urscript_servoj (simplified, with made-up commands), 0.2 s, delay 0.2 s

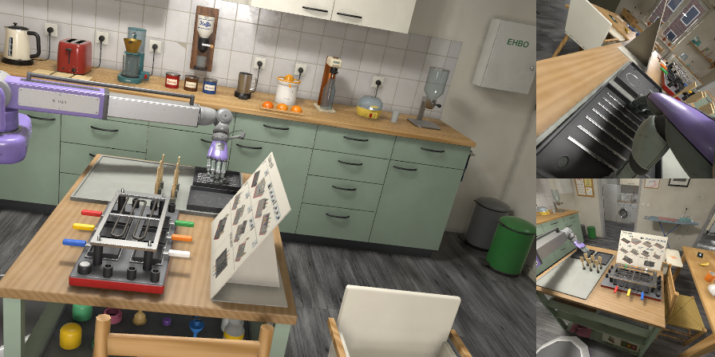R joints 1 88 309 -36 -96 102, 825 -126 888, 0 0 -100, -25 -97 0, 93, tips 15 -20 117, 21 113 113, 4 115 117, -13 115 114, -29 111 92. Torso joints 622. Base. Camera 293 -1866 1580, 36 87 -34, 93 -33 17
servoj([0.0189, 1.5295, 0.309, -0.6285, -1.6789, 1.7824])
rq_move(0)
set_thumb([0.015, -0.020, 0.117])
set_index([0.021, 0.113, 0.113])
set_middle([0.004, 0.115, 0.117])
set_ring([-0.013, 0.115, 0.114])
set_little([-0.029, 0.111, 0.092])
set_torso([0.622])
set_base([0.000, 0.000, 0.0000])

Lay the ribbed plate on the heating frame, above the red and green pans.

servoj([0.0184, 1.5171, 0.309, -0.6268, -1.6689, 1.7909])
set_thumb([0.015, -0.025, 0.115])
set_index([0.021, 0.118, 0.110])
set_middle([0.004, 0.120, 0.114])
set_ring([-0.013, 0.119, 0.111])
set_little([-0.029, 0.114, 0.089])
